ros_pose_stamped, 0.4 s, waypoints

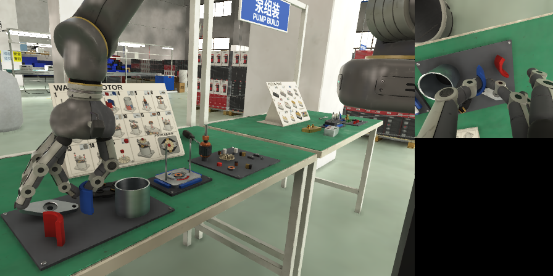R 606 307 88, 5 7 -100, 56 82 9, 4, tips 0 -15 176, 30 99 175, 0 12 178, -30 94 176. Base. Camera 184 688 328, 37 -90 -24, -92 -39 5
pose: {position: {x: 0.6058, y: 0.3071, z: 0.0881}, orientation: {x: 0.294, y: 0.955, z: 0.041, w: 0.015}}
gripper: {position: 0.0035}
thumb: {thumb_x: 0.0000, thumb_y: -0.0148, thumb_z: 0.1758}
index: {index_x: 0.0303, index_y: 0.0992, index_z: 0.1747}
middle: {middle_x: 0.0000, middle_y: 0.0121, middle_z: 0.1778}
ring: {ring_x: -0.0303, ring_y: 0.0944, ring_z: 0.1764}
base: {forward: 0.0000, left: 0.0000, turn_left: 0.000}

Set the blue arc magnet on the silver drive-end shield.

pose: {position: {x: 0.6044, y: 0.2808, z: 0.1744}, orientation: {x: 0.410, y: 0.911, z: 0.033, w: 0.018}}
gripper: {position: 0.0000}
thumb: {thumb_x: 0.0000, thumb_y: -0.0003, thumb_z: 0.1689}
index: {index_x: 0.0303, index_y: 0.0989, index_z: 0.1749}
middle: {middle_x: 0.0000, middle_y: -0.0090, middle_z: 0.1678}
ring: {ring_x: -0.0303, ring_y: 0.0948, ring_z: 0.1761}
